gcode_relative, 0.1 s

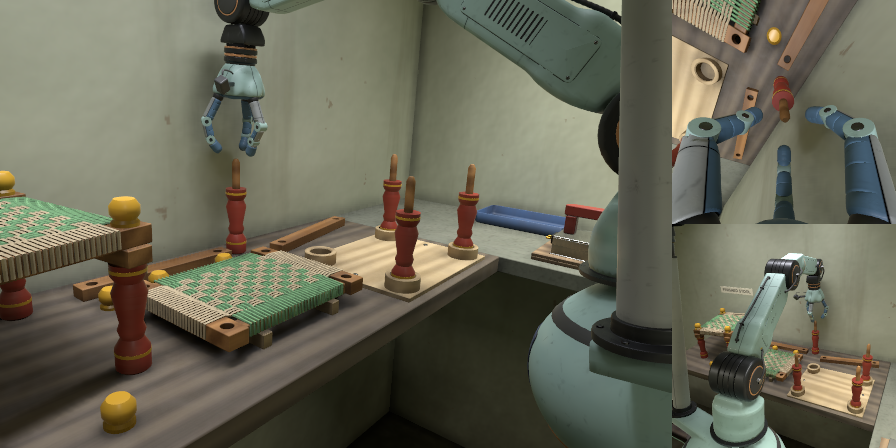R 631 137 213, 7 0 -100, 99 14 7, 56, tips 0 -36 146, 31 18 147, -31 18 147. Base. Camera -198 674 322, 69 -68 -25, -69 -72 5

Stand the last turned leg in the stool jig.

G91 G1 X0.1 Y0.2 Z-4.0 A0.0 B0.0 C0.0 S55.8
